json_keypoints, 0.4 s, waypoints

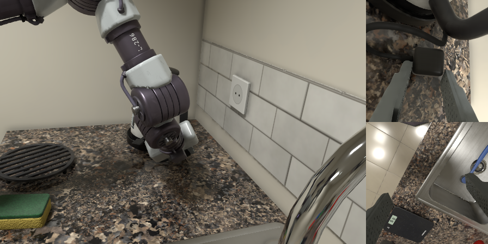R 447 11 302, 0 0 -100, 0 100 0, 104. L 326 728 32, -8 75 -66, 72 50 48, 39. Camera 613 101 409, -39 84 -38, 89 45 7
{"right": {"points": [447.0, 11.5, 422.3, 446.8, -50.7, 302.4, 446.7, 73.3, 302.1]}, "left": {"points": [335.7, 638.0, 110.8, 347.1, 742.6, 46.0, 304.4, 712.9, 17.5]}}

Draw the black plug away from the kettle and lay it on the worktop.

{"right": {"points": [446.1, 11.4, 422.5, 446.0, -50.7, 302.5, 445.9, 73.3, 302.4]}, "left": {"points": [328.2, 618.5, 132.1, 350.3, 706.9, 51.0, 311.8, 691.6, 35.8]}}
